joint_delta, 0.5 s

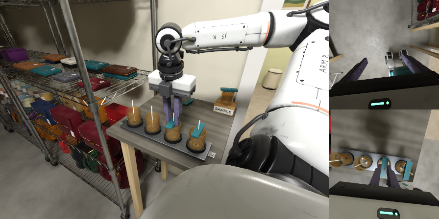R joints 24 121 -15 123 -67 87 -68, 290 -456 94, 0 -14 -99, -100 1 0, 21. L joints 160 23 -132 75 149 -106 36, 396 193 329, 0 0 -100, 0 -100 0, 128. Torso joints 215. Base. Head -61 31. Camera 114 -78 387, 42 -75 -52, -87 -49 0

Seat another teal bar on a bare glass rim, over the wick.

R500500500500500500500513 B500500500
